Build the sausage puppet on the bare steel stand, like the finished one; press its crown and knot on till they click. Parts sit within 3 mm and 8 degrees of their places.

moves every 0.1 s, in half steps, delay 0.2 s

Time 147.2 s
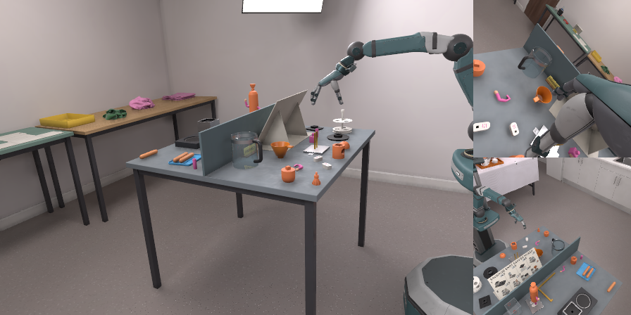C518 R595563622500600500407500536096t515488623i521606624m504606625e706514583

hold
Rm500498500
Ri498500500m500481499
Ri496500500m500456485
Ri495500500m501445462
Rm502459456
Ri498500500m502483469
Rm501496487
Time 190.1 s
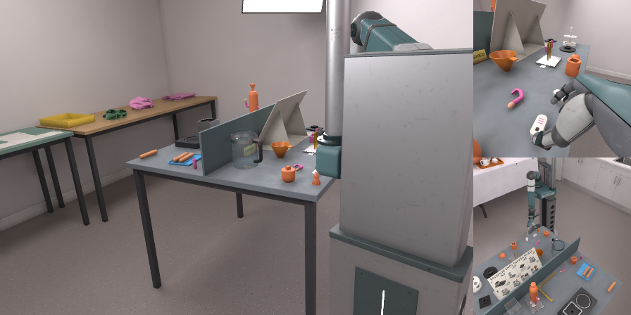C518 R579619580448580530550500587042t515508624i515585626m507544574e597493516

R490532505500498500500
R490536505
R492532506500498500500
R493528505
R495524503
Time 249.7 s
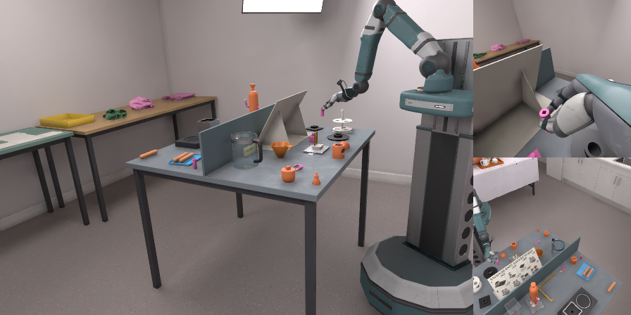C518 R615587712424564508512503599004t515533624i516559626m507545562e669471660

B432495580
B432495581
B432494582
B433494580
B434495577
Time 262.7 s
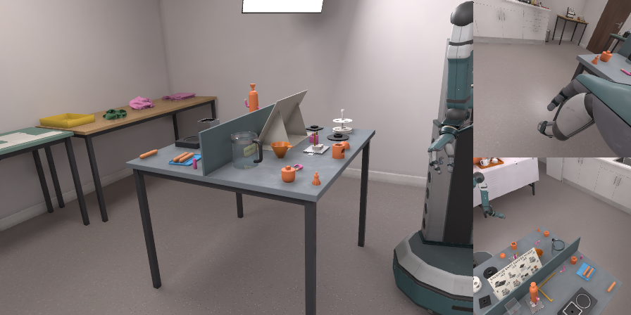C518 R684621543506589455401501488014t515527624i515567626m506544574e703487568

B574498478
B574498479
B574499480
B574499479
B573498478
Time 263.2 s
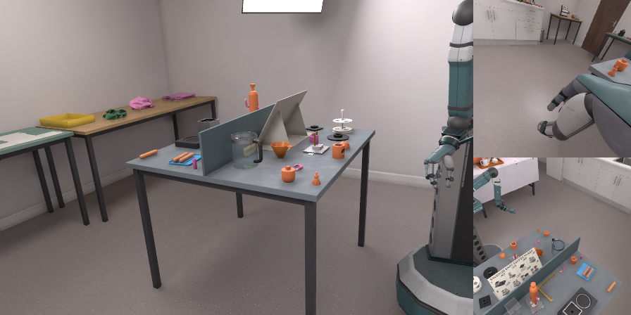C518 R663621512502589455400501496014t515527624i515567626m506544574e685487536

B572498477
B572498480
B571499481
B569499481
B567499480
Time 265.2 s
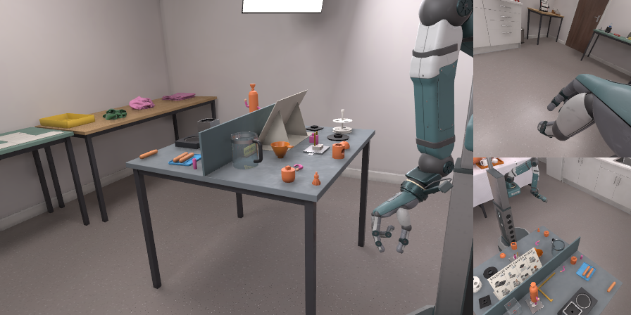C518 R585621428491589456402501522014t515527624i515567626m506544574e612487446

B508500496
hold
hold
hold
hold
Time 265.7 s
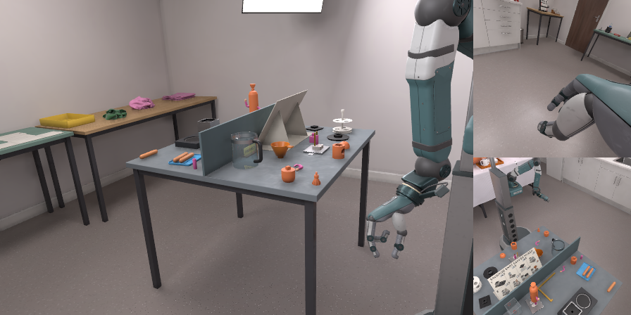C518 R580621424491589456403501523014t515527624i515567626m506544574e608487441

hold
hold
hold
B502500498
B507500493
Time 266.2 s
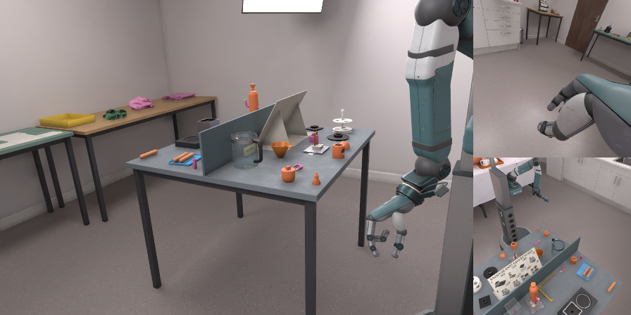C518 R581621424490589456403501523014t515527624i515567626m506544574e608487442

B514500486
B520500480
B525499475
B531499469
R499500502 B537499465
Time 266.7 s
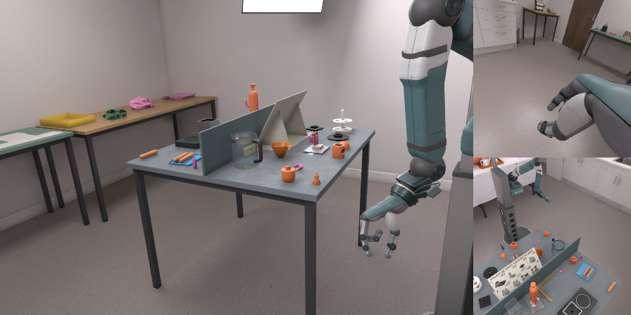C518 R575621424488589457404501527014t515527624i515567626m506544574e603487441

B542499459
B546498452
B550498446
B555497443
B559497439
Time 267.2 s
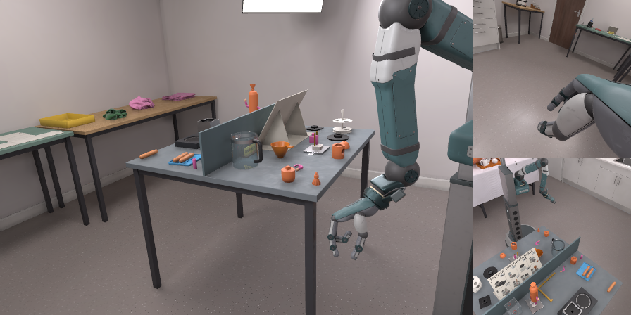C518 R554621426482589459409501541014t515527624i515567626m506544574e585487438

B562496436
B564496432
R500500503 B567495430
B569495429
B571495428
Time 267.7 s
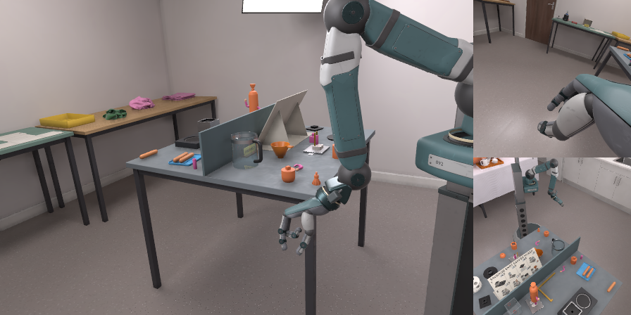C518 R523621436473589465422501562014t515527624i515567626m506544574e556487440

B572495427
B572495425
B571495425
B571494426
B570495427
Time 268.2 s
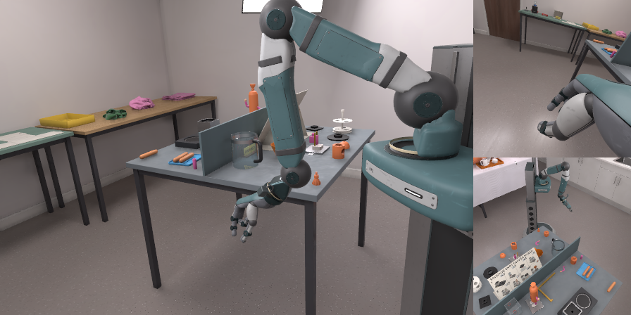C518 R491621456464589474442501582014t515527624i515567626m506544574e523487451

B568495431
B567495432
B564495434
B561496438
B557496443
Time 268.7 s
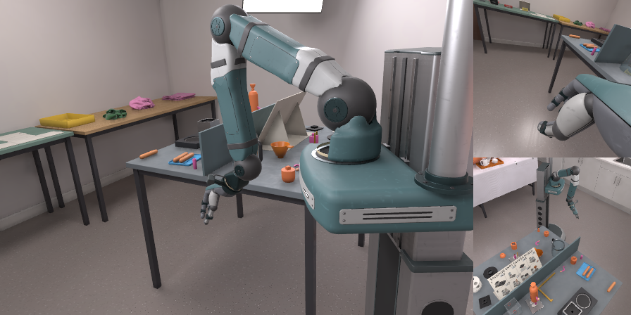C518 R466621485458589485468501595014t515527624i515567626m506544574e495487471

B553497447
B549497452
R500500500 B544497456
B539498462
B534498469
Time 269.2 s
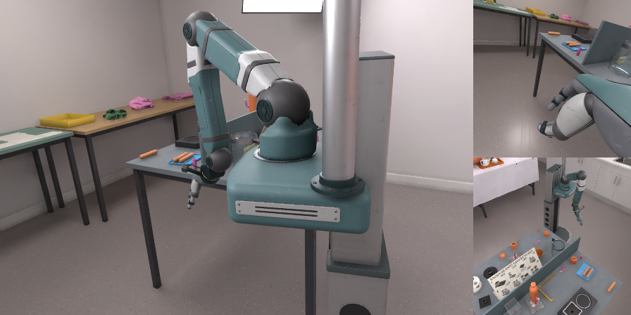C518 R452621512456589495490501599014t515527624i515567626m506544574e477487492

B529499474
B523499480
B517499487
R500498497 B511499492
B505499496
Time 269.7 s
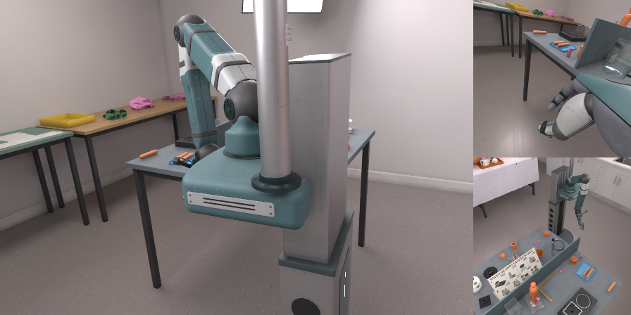C518 R447621529455589501503501600014t515527624i515567626m506544574e469487506

hold
hold
hold
hold
hold
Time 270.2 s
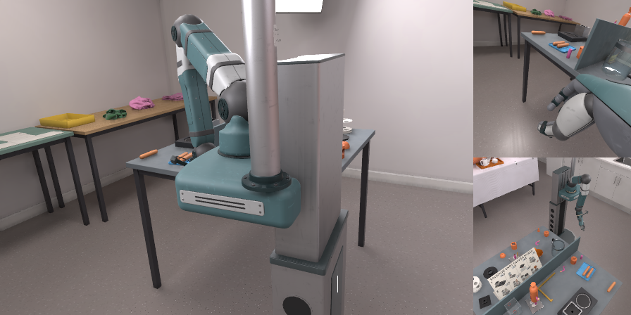C518 R445621531455589501504501600014t515527624i515567626m506544574e467487508

hold
hold
hold
B501500500
B505500498
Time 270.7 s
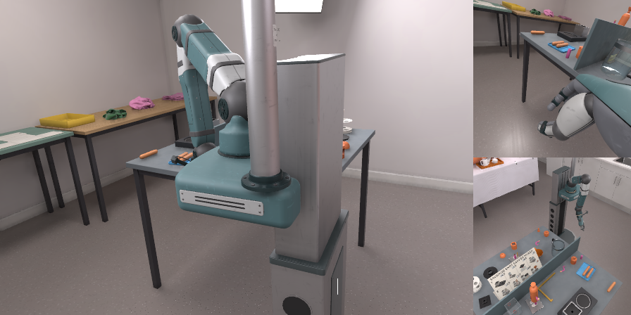C518 R445621531455589502505501600014t515527624i515567626m506544574e468487508

B513500496
B522500495
B530500495
B537500494
B543500491
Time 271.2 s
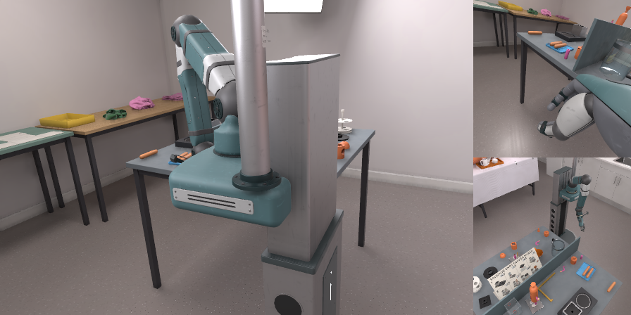C518 R444621536455589503508501600014t515527624i515567626m506544574e465487512

B549500488
B555500485
B560500482
B563500480
B566500477
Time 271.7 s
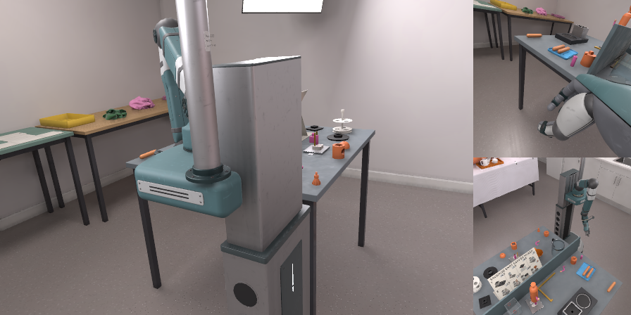C518 R428621552455589506514501599014t515527624i515567626m506544574e448487527

B568500475
B569500474
R502500501 B569500473
B569500472
B567499472
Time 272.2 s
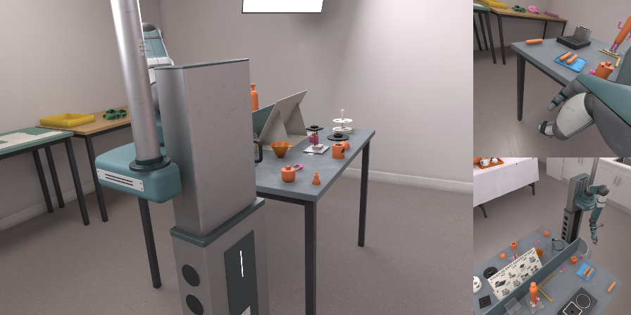C518 R407621578456589509522501597014t515527624i515567626m506544574e424487551

B563499473
B559500476
B554500478
B549500478
B543500481
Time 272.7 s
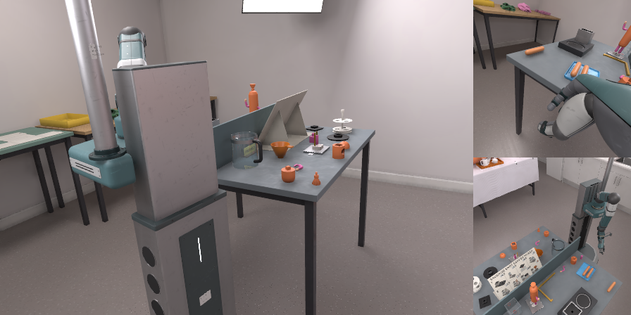C518 R390621606457589514532501595014t515527624i515567626m506544574e405487577

R498500499 B537500484
B529500487
B521500491
B513500494
hold
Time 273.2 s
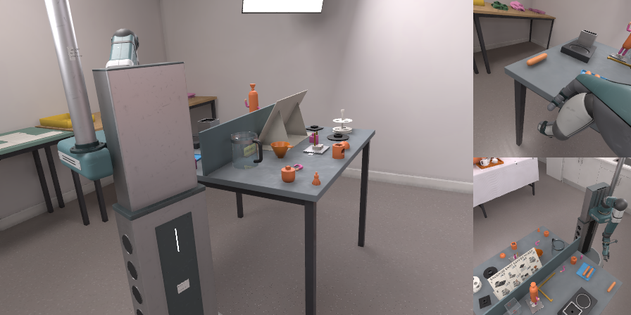C518 R380621624458589516538501593014t515527624i515567626m506544574e394487595

R501498498
hold
hold
hold
hold
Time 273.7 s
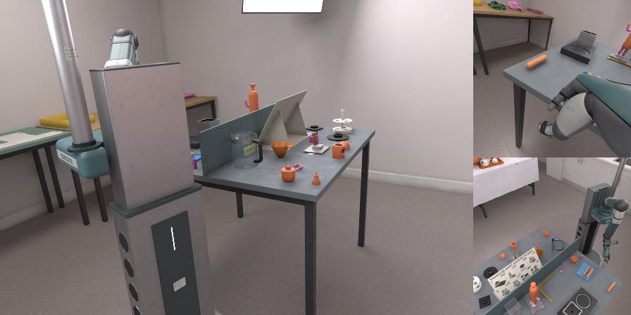C518 R380621627458589517539501592014t515527624i515567626m506544574e392487597

hold
R523496498500506500500t500497500i500502499
R547492498500512500500
R571490498500520500500i500502500
R590488497500524500500
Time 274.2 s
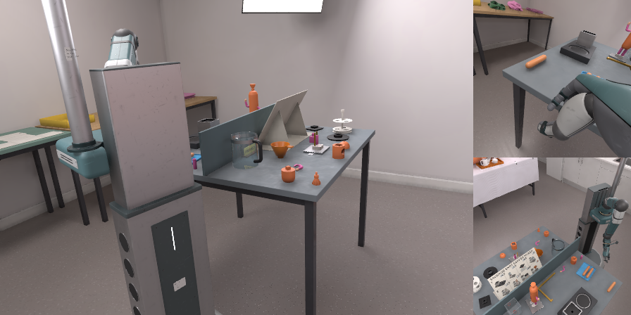C518 R381621627459589517540501592014t515527624i515568626m506544574e394487597

R599486496501526498500
R600484497501528498500
R602484496498528499500
R602486496498528499500
R602486496498526499500
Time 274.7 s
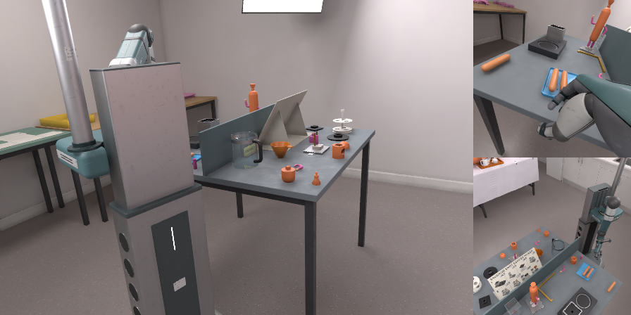C518 R405617627464589527560500580018t515524624i516570625m506544574e410484595

R602484496500526497500
R602484496500526497500
R596486496500524500500
R576490495500518500500
R554492496500512497500
